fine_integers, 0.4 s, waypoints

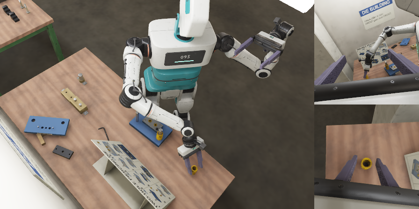R 620 1 65, 49 20 -85, 39 -92 0, 57. L 282 251 491, 51 -85 -15, -85 -47 -22, 128. Base. Camera 964 -344 1283, -52 15 -84, 16 98 7
61954,100,6462,-28676,-5795,-8184,5719,28204,25107,49095,16661,-12095,16268,12800,0,0,0

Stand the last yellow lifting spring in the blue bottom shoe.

61981,38,4350,-28644,-5811,-8252,5719,28121,25178,49080,16656,-12092,16273,12800,0,4,12
